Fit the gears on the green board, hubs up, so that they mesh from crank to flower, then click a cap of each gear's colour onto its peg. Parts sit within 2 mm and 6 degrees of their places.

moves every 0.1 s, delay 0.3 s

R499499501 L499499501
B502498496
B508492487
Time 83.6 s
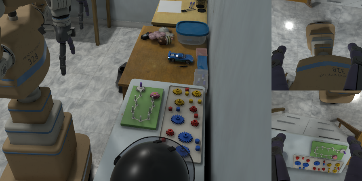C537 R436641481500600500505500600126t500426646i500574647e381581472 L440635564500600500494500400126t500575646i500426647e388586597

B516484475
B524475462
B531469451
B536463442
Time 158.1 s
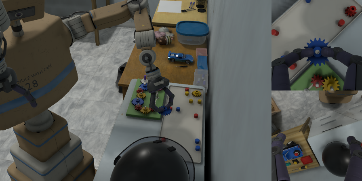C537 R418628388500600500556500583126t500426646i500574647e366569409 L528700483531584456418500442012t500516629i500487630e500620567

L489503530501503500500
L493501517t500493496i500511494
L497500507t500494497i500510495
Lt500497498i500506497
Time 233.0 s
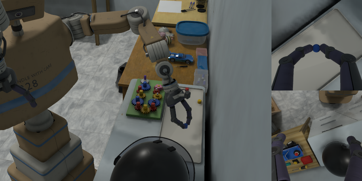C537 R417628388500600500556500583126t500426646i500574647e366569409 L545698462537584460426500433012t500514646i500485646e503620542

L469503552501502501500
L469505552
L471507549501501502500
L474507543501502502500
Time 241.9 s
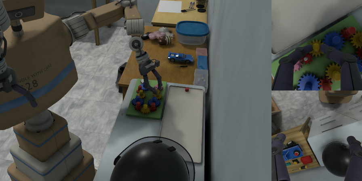C537 R418628388500600500556500583126t500426646i500574647e367569410 L523703517541585466436501423013t500514645i500485646e489630592

L498500500
L498499500
hold
Lt500493498
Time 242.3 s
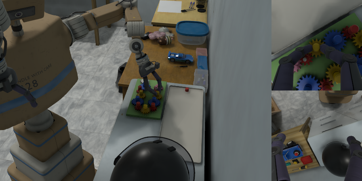C537 R418628388500600500556500583126t500426646i500574647e367569410 L523704517541585466436501423013t500514645i500485646e489631592

Lt500496499i500506498
Lt500501500i500499500
L498498499t500502500i500498500
Lt500504500i500496500
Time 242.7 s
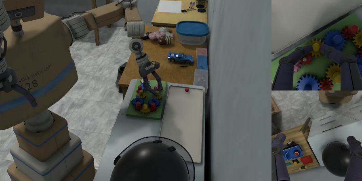C537 R418628388500600500556500583126t500426646i500574647e367569410 L523704517541585466436501423013t500514645i500485646e489631592

L499497500t500506500i500495500
L499496500t500506500i500495500
L499493500i500497500e500494499
L500490500500499500500
L505488502500493500500
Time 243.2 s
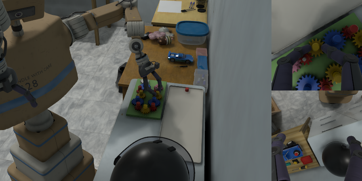C537 R418628388500600500556500583126t500426646i500574647e367569410 L523704517541585466436501423024t500520646i500480646e489631592

L511489504500486500500
L518491507500478500500
L525494510500471500500
L529497511500466499500
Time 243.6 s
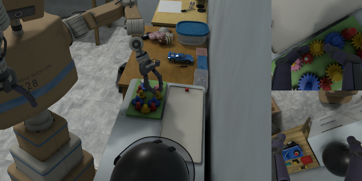C537 R418628388500600500556500583126t500426646i500574647e366569409 L525701517543585469441500419028t500522645i500478646e490627590

L530499511500465499500e517483459
L530499511500465499500
L531499511501465500500
L531503511501464500500
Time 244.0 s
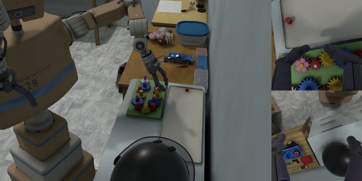C537 R418628388500600500556500583126t500426646i500574647e366569409 L535699521550585485473500404028t500523645i500478646e495623582

L531508511500464499500
L529513510500466499500
L528517510500469499500
L522515508500475499500
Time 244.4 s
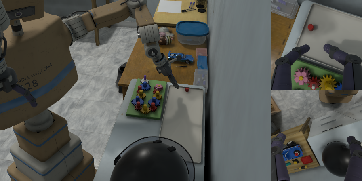C537 R418628388500600500556500583126t500426646i500574647e366569409 L550701527550585515529500404028t500523645i500478646e502620560

L514510506500483499500
L507504503500491499500
hold
hold
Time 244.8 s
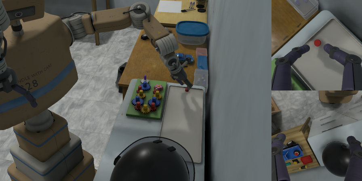C537 R418628388500600500556500583126t500426646i500574647e366569409 L561708532540585534565500424028t500523645i500478646e504626545

hold
L499500501
L499504501501500500500t500496500i500504500
L499509502
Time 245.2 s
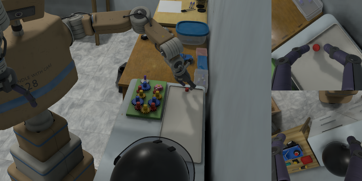C537 R418628388500600500556500583126t500426646i500574647e366569409 L562708532538585536569499428028t500523645i500478646e504627543

L499507501i500504500
L499504501t500496500i500504500
Li500504501
L498499500t500496500i500504500
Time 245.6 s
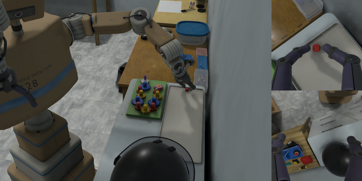C537 R418628388500600500556500583126t500426646i500574647e366569409 L562711532538585537569500428023t500520645i500480646e504628543

Lt500496500i500505500
Lt500499500i500504499
Lt500496498i500509496
L498497500500501500500t500492496i500514494
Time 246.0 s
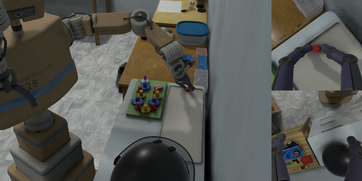C537 R418628388500600500556500583126t500426646i500574647e366569409 L562712533538585537569500428016t500516646i500484647e504629543

L494492500500504500500t500491496i500514494
L489486499500509500500t500491496
L480479498500517500500t500491497
L472474497500525501500
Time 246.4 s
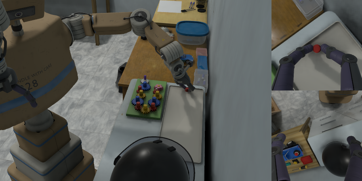C537 R418628388500600500556500583126t500426646i500574647e366569409 L562712532539585536568500427013t500515645i500486646e504628544

L466475496500530501500
L463479496500534500500e487486548
L463487496500535500500e486496546
L463493496500535501500e484505547
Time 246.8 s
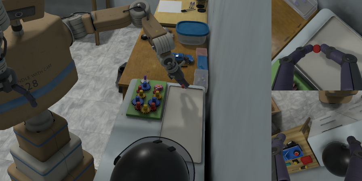C537 R418628388500600500556500583126t500426646i500574647e366569409 L555705531546585527550500413013t500515645i500486646e503623555

L463497496500535501500
L463501496500535501500
L467502496500532501500
L470502496500529501500
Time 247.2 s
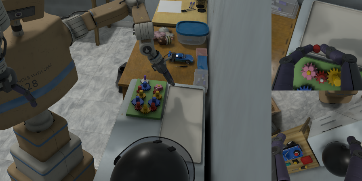C537 R418628388500600500556500583126t500426646i500574647e366569409 L540699529553585502503500400013t500515645i500486646e497620576

L478501497500521501500
L486501498500514500500
L493500498500507500500
hold
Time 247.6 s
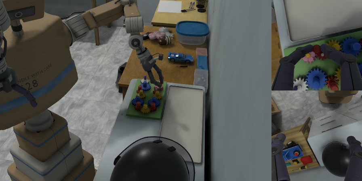C537 R418628388500600500557500583126t500426646i500574647e367569410 L525700527547585476454500411013t500515645i500486646e486630596

L498498500
hold
hold
L499500499
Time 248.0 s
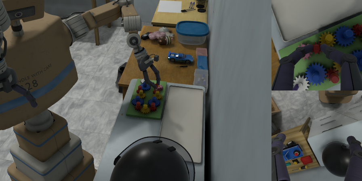C537 R418628388500600500556500583126t500426646i500574647e367569410 L523701526545585472446500416013t500515645i500486646e485632597

L500501499
L500502499
L499503500
L498504500
L498504500
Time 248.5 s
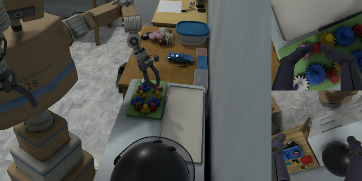C537 R418628388500600500556500583126t500426646i500574647e367569410 L523701526545585472446500416013t500515645i500486646e485632597

L499505500
L499505500
hold
hold
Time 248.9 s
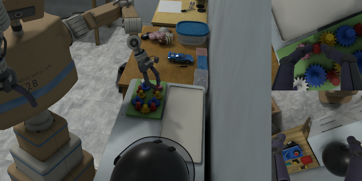C537 R418628388500600500556500583126t500426646i500574647e367569410 L523703526545585472446500416012t500515645i500486646e485632597

hold
Lt500495498i500506498
Lt500499500i500501500
L498498500t500502500i500498500
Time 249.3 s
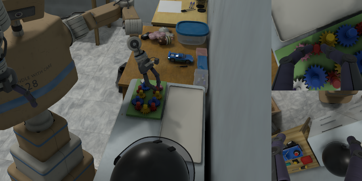C537 R418628388500600500556500583126t500426646i500574647e367569410 L523704526545585472446500416013t500515646i500486646e485633597

Lt500504500i500497500
L499496500
L499495500i500498500
L498494499500496500500t500501500i500498500
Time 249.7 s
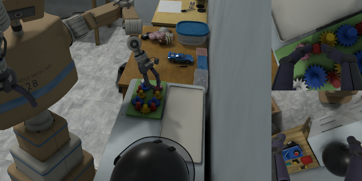C537 R418628388500600500556500583126t500426646i500574647e367569410 L523704526545585472446500416016t500517646i500484646e485633597

L498494499500491500500t500501500
L498493498500483500500
L498492498500476500500i500499500
L498491497500471500500
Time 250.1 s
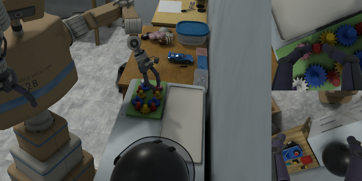C537 R418628388500600500556500583126t500426646i500574647e367569410 L523703526545585474450500414021t500519646i500481646e487631595

L498493496500469500500e523461436
L498495497500467500500e514454428
L499496499501466499500e506458428
L499497499501466499500e500469434
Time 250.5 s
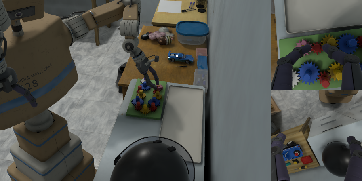C537 R418628388500600500557500583126t500426646i500574647e367569409 L523701525551585490482499402023t500520646i500480646e497619576

L499497497500467500500e497481446
L499498497500469500500
L499499498500472500500e496496466
L499499499500480500500
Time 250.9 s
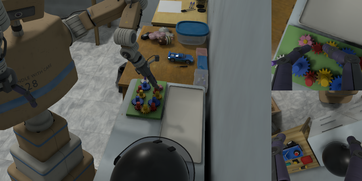C537 R418628388500600500556500583126t500426646i500574647e366569409 L523700525550585516530500404023t500520646i500480646e498605549

L499498499500487500500e496496484
L499498500500494500500
hold
hold
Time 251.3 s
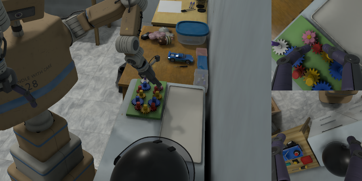C537 R418628388500600500556500583126t500426646i500574647e367569410 L523700525542585532559500420023t500520646i500480646e497604540

hold
hold
L499499501
hold
L499499501
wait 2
